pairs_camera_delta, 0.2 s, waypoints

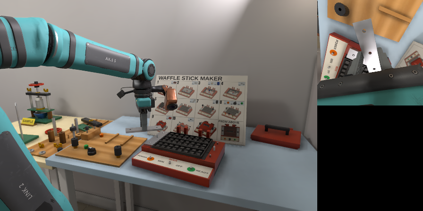R -60 83 795, 1 97 24, -21 -23 95, 36. Camera 368, -2 -97 -24

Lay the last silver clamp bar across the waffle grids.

position x=+67 y=+6 z=-30 rotation rx=-0.5 ry=-12.0 rz=-3.6 grip=-23
